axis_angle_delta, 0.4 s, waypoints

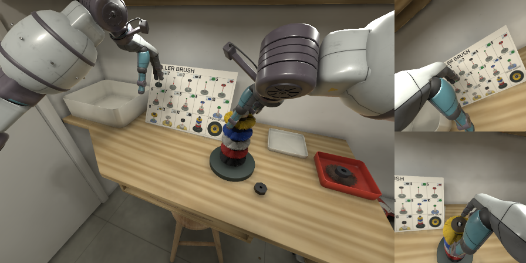R 698 -5 997, 21 36 -91, 87 -50 1, 58, tips 22 5 153, 22 111 155, 9 56 79. L 791 340 1039, 0 0 -100, -100 0 0, 119, tips 22 14 152, 30 -130 154, 6 -130 154. Camera 259 22 1256, 77 20 -60, 25 -97 0

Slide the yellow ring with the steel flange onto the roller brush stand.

right position: -0.1 0.0 -0.4; gripper: 4.3; thumb: 0.1 1.6 0.0; index: 0.1 -1.5 0.0; middle: 0.0 0.0 0.0
left position: 0.0 0.0 0.0
